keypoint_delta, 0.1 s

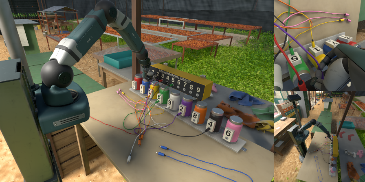R 133 467 1078, 80 60 7, -53 64 56, 0, tips 20 38 104, 19 56 106, 7 45 63. Base. Camera 1540, 0 46 89, 100 0 0

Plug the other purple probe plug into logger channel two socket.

R511497507505493501500500506t499504498i501492498m500500500 B500500500
